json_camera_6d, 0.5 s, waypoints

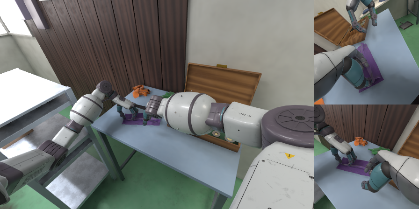R -64 89 858, -30 70 65, 21 -61 76, 34, tips 21 31 153, 30 85 154, 6 85 154. L -198 84 1012, 9 79 61, -99 0 14, 44, tips 21 -26 153, 30 -90 155, 6 -90 154. Base. Camera 1554, -8 -79 -61
{"right": {"position": [-0.064, 0.089, 0.858], "rotation": [-0.931, -0.362, -0.038, 0.207, -0.612, 0.763], "gripper": 0.034, "thumb": [0.021, 0.031, 0.153], "index": [0.030, 0.085, 0.154], "middle": [0.006, 0.085, 0.154]}, "left": {"position": [-0.198, 0.084, 1.012], "rotation": [-0.109, 0.616, -0.780, -0.990, 0.001, 0.139], "gripper": 0.044, "thumb": [0.021, -0.026, 0.153], "index": [0.030, -0.090, 0.155], "middle": [0.006, -0.090, 0.154]}, "base": [0.000, 0.000, 0.000]}

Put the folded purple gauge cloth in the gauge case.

{"right": {"position": [-0.064, 0.089, 0.858], "rotation": [-0.931, -0.362, -0.038, 0.207, -0.612, 0.763], "gripper": 0.034, "thumb": [0.021, 0.031, 0.153], "index": [0.030, 0.085, 0.154], "middle": [0.006, 0.085, 0.154]}, "left": {"position": [-0.195, 0.093, 1.018], "rotation": [-0.108, 0.623, -0.775, -0.990, 0.001, 0.139], "gripper": 0.044, "thumb": [0.021, -0.026, 0.153], "index": [0.030, -0.090, 0.154], "middle": [0.006, -0.090, 0.154]}, "base": [0.000, 0.000, 0.000]}
